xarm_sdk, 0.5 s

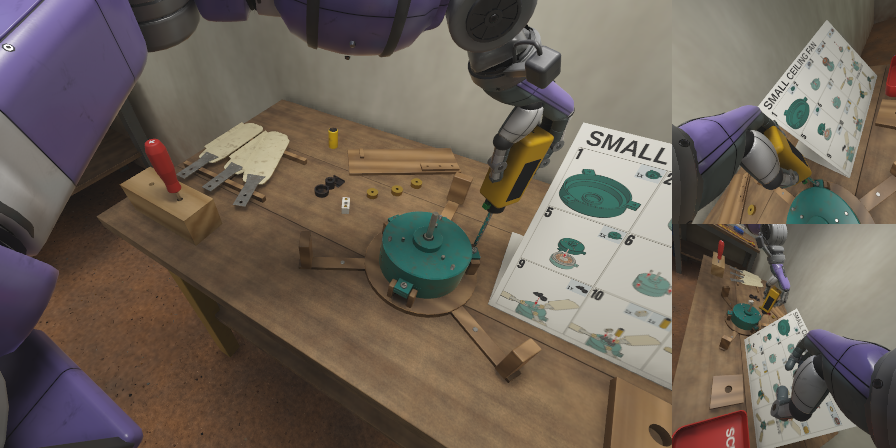R 463 -332 322, 0 0 -100, 61 79 0, 16, tips 17 25 106, 17 69 108, 6 44 74, -10 40 66. L 579 27 230, -3 -5 -100, -80 60 -1, 36, tips 15 -19 125, 22 -71 126, 4 -71 125, -12 -66 122. Base. Head 32 47. Camera 161 43 491, 58 36 -73, 53 -85 0
right.set_servo_cartesian([462.8, -331.6, 321.8, 179.8, 0.1, 142.4])
right.set_gripper_position(140)
right.move_thumb(16.7, 25.3, 106.2)
right.move_index(17.3, 68.7, 107.9)
right.move_middle(6.3, 43.5, 74.0)
right.move_ring(-9.9, 40.5, 66.0)
left.set_servo_cartesian([579.1, 27.5, 229.9, -179.5, -3.5, -127.2])
left.set_gripper_position(322)
left.move_thumb(15.0, -19.2, 124.7)
left.move_index(21.5, -70.6, 125.5)
left.move_middle(3.6, -70.5, 125.4)
left.move_ring(-12.1, -66.1, 122.1)
base.move(0.0, 0.0, 0.0)
head.move(32.3, 47.0)

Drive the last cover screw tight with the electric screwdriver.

right.set_servo_cartesian([462.8, -331.8, 321.6, 179.8, 0.1, 142.4])
right.set_gripper_position(142)
right.move_thumb(16.6, 25.3, 106.1)
right.move_index(17.3, 68.6, 107.9)
right.move_middle(6.3, 43.1, 73.6)
right.move_ring(-9.9, 40.5, 66.1)
left.set_servo_cartesian([580.7, 27.5, 231.8, -179.1, -4.1, -71.1])
left.set_gripper_position(188)
left.move_thumb(16.7, -46.2, 117.7)
left.move_index(21.2, -54.7, 121.4)
left.move_middle(3.7, -63.3, 123.2)
left.move_ring(-11.9, -63.3, 120.7)
base.move(0.2, 0.2, 0.0)
